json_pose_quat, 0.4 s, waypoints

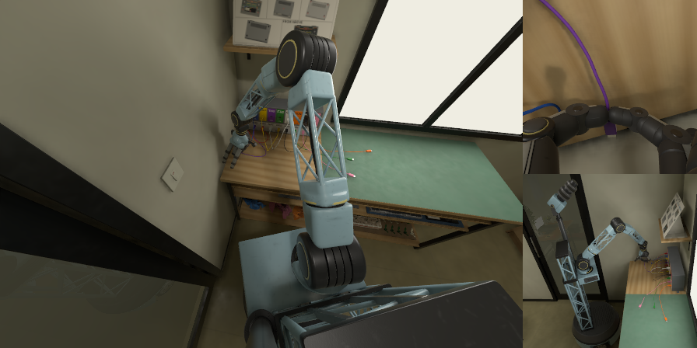R 757 165 814, 8 12 -99, -70 72 2, 0, tips 0 -13 158, 30 115 164, 0 7 160, -30 115 164. Base. Camera 11 188 1625, 56 -12 -82, -21 -98 0
{"arm": {"position": [0.757, 0.165, 0.814], "rotation": [0.061, -0.375, 0.924, 0.038], "gripper": 0.000, "thumb": [0.000, -0.013, 0.158], "index": [0.030, 0.115, 0.164], "middle": [0.000, 0.007, 0.160], "ring": [-0.030, 0.115, 0.164]}, "base": [0.000, 0.000, 0.000]}

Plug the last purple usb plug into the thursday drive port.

{"arm": {"position": [0.757, 0.165, 0.815], "rotation": [0.060, -0.382, 0.921, 0.038], "thumb": [0.000, -0.009, 0.156], "index": [0.030, 0.117, 0.163], "middle": [0.000, 0.002, 0.157], "ring": [-0.030, 0.118, 0.162]}}
